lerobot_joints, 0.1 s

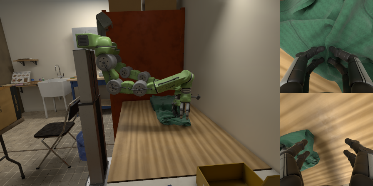R joints 10 15 57 37 126 140 -128, 591 -287 135, 0 0 -100, -44 -90 0, 99, tips 18 -58 146, 18 57 147, -18 58 147, -18 -57 146. L joints -25 49 14 20 31 -99 2, 621 -51 22, 0 0 -100, -60 80 0, 10, tips 18 14 146, 18 -12 145, -18 -13 146, -18 12 146. Torso joints 716. Base. Camera 245 -1193 533, 5 97 -25, 100 -6 -5
{"right_j1.pos": 9.8, "right_j2.pos": 15.1, "right_j3.pos": 57.0, "right_j4.pos": 37.1, "right_j5.pos": 125.8, "right_j6.pos": 140.0, "right_j7.pos": -127.7, "right_grip.pos": 79, "right_thumb_x.pos": 18.3, "right_thumb_y.pos": -57.8, "right_thumb_z.pos": 146.3, "right_index_x.pos": 18.4, "right_index_y.pos": 57.4, "right_index_z.pos": 146.6, "right_middle_x.pos": -18.4, "right_middle_y.pos": 58.0, "right_middle_z.pos": 146.6, "right_ring_x.pos": -18.4, "right_ring_y.pos": -57.5, "right_ring_z.pos": 146.4, "left_j1.pos": -24.6, "left_j2.pos": 49.3, "left_j3.pos": 13.9, "left_j4.pos": 19.7, "left_j5.pos": 30.7, "left_j6.pos": -99.5, "left_j7.pos": 2.1, "left_grip.pos": 8, "left_thumb_x.pos": 18.3, "left_thumb_y.pos": 14.2, "left_thumb_z.pos": 145.9, "left_index_x.pos": 18.4, "left_index_y.pos": -11.8, "left_index_z.pos": 145.3, "left_middle_x.pos": -18.4, "left_middle_y.pos": -13.0, "left_middle_z.pos": 145.6, "left_ring_x.pos": -18.4, "left_ring_y.pos": 12.2, "left_ring_z.pos": 145.8, "t1.pos": 716.2, "forward.pos": 0.0, "left.pos": 0.0, "turn_left.pos": 0.0}

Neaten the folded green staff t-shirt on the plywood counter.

{"right_j1.pos": 9.8, "right_j2.pos": 15.1, "right_j3.pos": 57.0, "right_j4.pos": 37.1, "right_j5.pos": 125.8, "right_j6.pos": 140.0, "right_j7.pos": -127.7, "right_grip.pos": 79, "right_thumb_x.pos": 18.4, "right_thumb_y.pos": -58.0, "right_thumb_z.pos": 146.3, "right_index_x.pos": 18.4, "right_index_y.pos": 57.8, "right_index_z.pos": 146.5, "right_middle_x.pos": -18.4, "right_middle_y.pos": 58.4, "right_middle_z.pos": 146.6, "right_ring_x.pos": -18.4, "right_ring_y.pos": -57.8, "right_ring_z.pos": 146.3, "left_j1.pos": -24.6, "left_j2.pos": 49.6, "left_j3.pos": 13.4, "left_j4.pos": 19.6, "left_j5.pos": 30.5, "left_j6.pos": -99.2, "left_j7.pos": 1.9, "left_grip.pos": 19, "left_thumb_x.pos": 18.3, "left_thumb_y.pos": 19.5, "left_thumb_z.pos": 146.5, "left_index_x.pos": 18.4, "left_index_y.pos": -18.8, "left_index_z.pos": 147.3, "left_middle_x.pos": -18.4, "left_middle_y.pos": -18.0, "left_middle_z.pos": 146.6, "left_ring_x.pos": -18.4, "left_ring_y.pos": 22.2, "left_ring_z.pos": 146.8, "t1.pos": 716.1, "forward.pos": 0.1, "left.pos": 0.1, "turn_left.pos": 0.0}
